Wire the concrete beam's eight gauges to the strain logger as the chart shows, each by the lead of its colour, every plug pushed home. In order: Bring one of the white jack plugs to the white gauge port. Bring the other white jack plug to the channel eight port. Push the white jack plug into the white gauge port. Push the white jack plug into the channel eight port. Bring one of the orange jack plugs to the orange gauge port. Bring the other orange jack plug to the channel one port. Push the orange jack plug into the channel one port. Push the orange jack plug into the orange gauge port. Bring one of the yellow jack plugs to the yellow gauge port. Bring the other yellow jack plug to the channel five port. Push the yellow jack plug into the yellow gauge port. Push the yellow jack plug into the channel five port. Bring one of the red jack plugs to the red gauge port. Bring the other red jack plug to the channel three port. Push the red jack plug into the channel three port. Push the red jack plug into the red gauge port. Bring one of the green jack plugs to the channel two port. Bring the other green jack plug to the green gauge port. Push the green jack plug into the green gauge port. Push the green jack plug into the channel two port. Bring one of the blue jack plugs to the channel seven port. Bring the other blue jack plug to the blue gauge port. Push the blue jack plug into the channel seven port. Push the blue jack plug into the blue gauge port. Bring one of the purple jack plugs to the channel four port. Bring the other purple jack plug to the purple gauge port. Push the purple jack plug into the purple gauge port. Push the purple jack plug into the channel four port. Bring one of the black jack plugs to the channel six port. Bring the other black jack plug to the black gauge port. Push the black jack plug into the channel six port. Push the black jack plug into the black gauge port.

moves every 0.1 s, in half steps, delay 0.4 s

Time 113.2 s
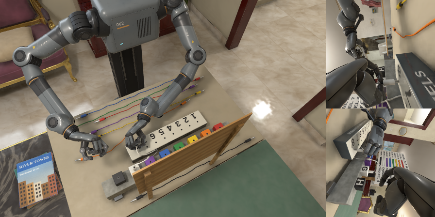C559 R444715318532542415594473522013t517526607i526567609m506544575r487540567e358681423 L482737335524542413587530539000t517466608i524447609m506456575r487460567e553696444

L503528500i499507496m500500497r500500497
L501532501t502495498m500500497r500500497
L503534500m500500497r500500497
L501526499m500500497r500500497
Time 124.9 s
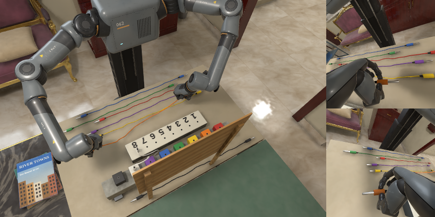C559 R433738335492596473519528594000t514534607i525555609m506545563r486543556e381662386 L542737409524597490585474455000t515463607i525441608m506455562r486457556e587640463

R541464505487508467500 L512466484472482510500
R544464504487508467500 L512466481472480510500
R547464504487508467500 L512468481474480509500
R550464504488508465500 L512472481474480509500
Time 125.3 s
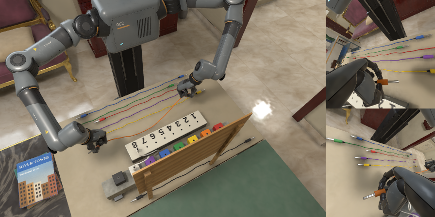C559 R441730336513592462533532589000t511536606i525555609m506545564r486543557e374657392 L544728405520594472592472472000t515463607i525441608m506455562r486457556e591637477

R554464505488508465500 L512474481475478510500
R557464505489508467500 L514474478475478510500t504489494i499511494m500500501r500500501
R560464505491508465500t511522487i498479483 L516478476474478509500t504490495i499510495
R564464506491510465500 L514482475474476509500t504488493i499512493
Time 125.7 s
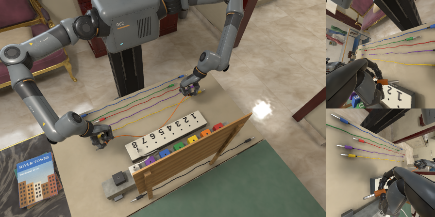C559 R453721336533581451548530582000t511536606i525555609m506545564r486543557e368654398 L547719400519587454597476494000t515463607i525441609m506455562r486457556e593636491

R567464506492510466500 L514484475475476507500t505485492i499514491
R573462506494510465500 L514488475475476507500t504488494i499512493
R578462505495512466500 L515494474475476507500t505485492i499514491
R584462505497512468500 L515500474475476507500t505483490i499517489
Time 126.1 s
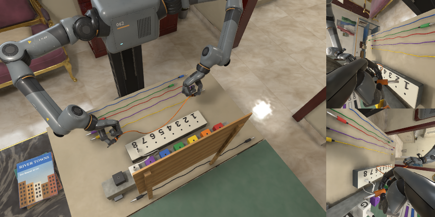C559 R466712337548566443561522576000t511536606i525555609m506545564r486543557e366655400 L550714394522578442598484515000t515463607i525441609m506455563r486457557e593637498

R588462503498512466500 L514504475476476506500t506481489i499518488
R594466503501514469500 L513512477476476506500t506479487i498520486
R598468504502516470500t512522487 L511518478476474506500t507478486i499521485e505544491
R601472504505516473500 L512524481476474506500e506544490
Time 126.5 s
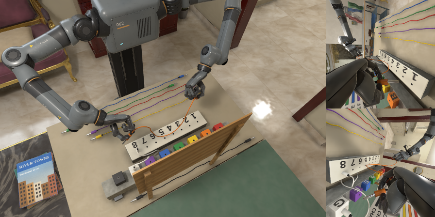C559 R483703338557550436571508570000t511536606i525555609m506545564r486543557e368664398 L554711388530568433593494535000t515463607i525441609m506455563r486457557e593640500

R601478504507516477500 L509526484478474504500
R602488502507518480500 L505528486478474504500t508481488i499519487
R603502501509520484500 L503534487478474504500t507484491i499516490r500500499
R594522500511516488500 L504536490479474503500t508482489i499518488
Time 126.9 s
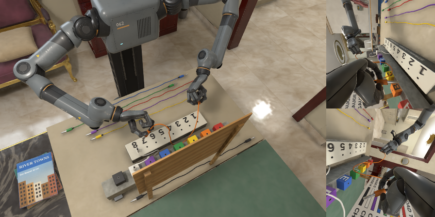C559 R504695338560538429579489561000t511536606i525555609m506545564r486543557e379674391 L557714383540558429585506552000t514462606i525441608m506455563r486457557e594647498

R585540498509514490500 L502540491480476501500t507484491i499516490
R565552496505510494500 L501542493483480501500t508482489i499518488
R546552496503506497500 L501540493487486502500t508480488i498520487
R530546497503504500500 L500534494494492500500t508483490i499516489m500500499
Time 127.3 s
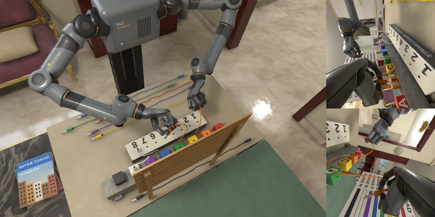C559 R526693339555535424584475549000t511536606i525555609m506545564r486543557e395677381 L559720380552547429573518566000t513462606i525442608m506455563r486457556e594658492

R514532499t513521488i499480484 L500526497497496500500t507488493i499513492m500500498r500499499
R507516501t513519490i499481486m500500499r500500499 L499514499t506491496i499509495m500500499
R501506501t512515492i499485489m500501498 Lr500500501
Rt509511495i499488492 Lm500500501
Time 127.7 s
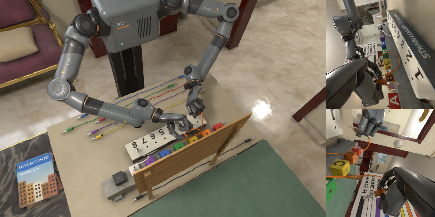C559 R539704338551537422586469541000t511536606i525555609m506545564r486543557e407687382 L560729378561541432563527573000t513462606i525442609m506455563r486457556e593668487

hold
Rm500500501
hold
hold
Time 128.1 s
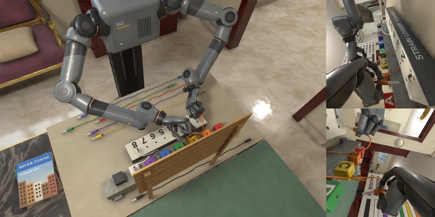C559 R540707338551537422586469541000t516534608i525555609m506545562r486543556e409690383 L560732378562540432562528573000t515463607i525441609m506455562r486456556e593670487

hold
hold
hold
L501502501497500500500
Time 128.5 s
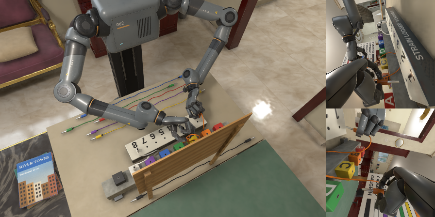C559 R540707338551537422586469541001t518533608i525555609m506546563r486543556e408690383 L560731378562540432562528573000t515463607i525441609m506455563r486457556e593669487

L501504501496500502500
L501506501492500503500
Rt503513493m500499500r500500501 L501508501489500506500
L501510501488500508500e497510495
L501510501486500506500
L501508501490500505500
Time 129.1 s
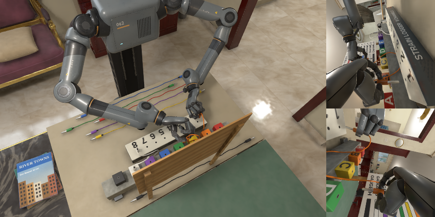C559 R540707338551537422586469541001t518533608i525555609m506546563r486543556e408690383 L560732378561539431562530572000t515463607i525441609m506455563r486457556e592671487

L501506501495500503500
hold
hold
Rt503513494i499489493
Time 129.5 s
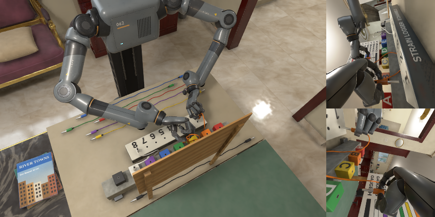C559 R540707338551537422586469541001t517533608i525555609m506545563r486543557e408690383 L561734378559536428561539569000t515463607i525441609m506455563r486457556e592673486

hold
hold
hold
L500502500
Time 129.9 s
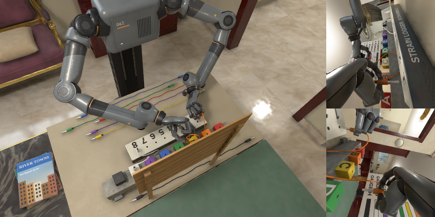C559 R540707338551537422586469541001t517533608i525555609m506545563r486543557e408690383 L561735378559535427560542568000t515463607i525441609m506455563r486457556e591674486

L500506503
L500510503500502500500
L499514501
L499516501
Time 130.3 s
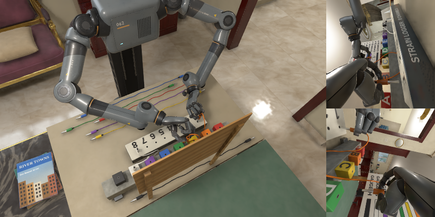C559 R540707338551537422586469541001t517533608i525555609m506545563r486543557e409690383 L561735378559535427560541568000t515463607i525441609m506455563r486457556e591674486

L499516501
L499516501
L499516501
L499518501t505489494i499511493
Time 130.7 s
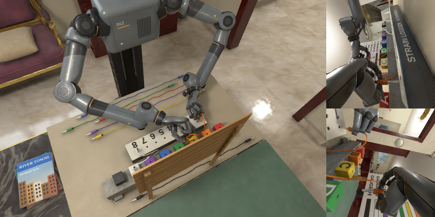C559 R540707338551537422586469541001t517533608i525555609m506545563r486543557e409690383 L561737378558535427561541568000t515463607i525441609m506455563r486457556e591675486

L500518500t505486492i499514491
L500516500t506484491i499516490
Lt507482489i499518488
L500508503t507480488i498519486
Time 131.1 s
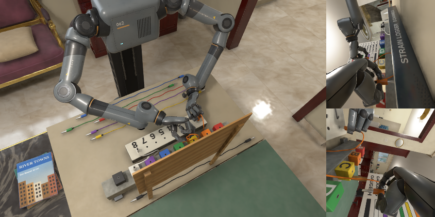C559 R540707338551537422586469541001t517533608i525555609m506545563r486543557e409690383 L561740378558535427561542568000t515463607i525441609m506455563r486457556e590677485

Lt508478486i499521484
hold
Lt506483490i499517489
Lt502494497i499506497
